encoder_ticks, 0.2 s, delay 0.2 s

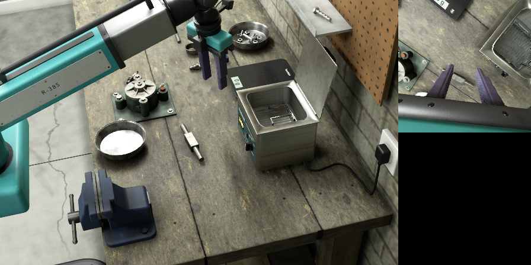R joints -8 106 127 2 -102 -20, 685 101 200, 7 4 -100, 48 -88 -1, 52. Torso joints 671. Camera 415 -1085 1109, 13 73 -67, 97 -23 -6
1955,3252,127,2070,892,1821,52,671

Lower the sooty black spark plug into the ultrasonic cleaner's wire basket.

1836,3245,122,2078,910,1847,52,671
